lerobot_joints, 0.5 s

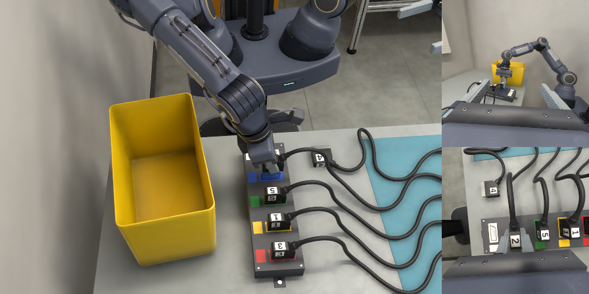R joints 9 41 31 82 -25 62 125, 537 -88 92, 3 31 -95, 99 -13 -1, 19. L joints 46 14 19 94 57 98 64, 417 237 307, 12 -99 -7, -99 -12 -1, 110. Torso joints 467. Camera 1075 -268 891, -60 8 -80, 17 98 -4
{"right_j1.pos": 9.1, "right_j2.pos": 40.8, "right_j3.pos": 31.5, "right_j4.pos": 82.3, "right_j5.pos": -25.3, "right_j6.pos": 62.3, "right_j7.pos": 124.6, "right_grip.pos": 17, "left_j1.pos": 45.5, "left_j2.pos": 14.2, "left_j3.pos": 19.4, "left_j4.pos": 93.7, "left_j5.pos": 56.9, "left_j6.pos": 98.4, "left_j7.pos": 63.9, "left_grip.pos": 100, "t1.pos": 467.0}

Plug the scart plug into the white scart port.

{"right_j1.pos": 10.7, "right_j2.pos": 39.0, "right_j3.pos": 33.5, "right_j4.pos": 86.1, "right_j5.pos": -26.0, "right_j6.pos": 61.1, "right_j7.pos": 126.4, "right_grip.pos": 0, "left_j1.pos": 45.5, "left_j2.pos": 14.2, "left_j3.pos": 19.4, "left_j4.pos": 93.7, "left_j5.pos": 56.9, "left_j6.pos": 98.4, "left_j7.pos": 63.9, "left_grip.pos": 100, "t1.pos": 467.4}
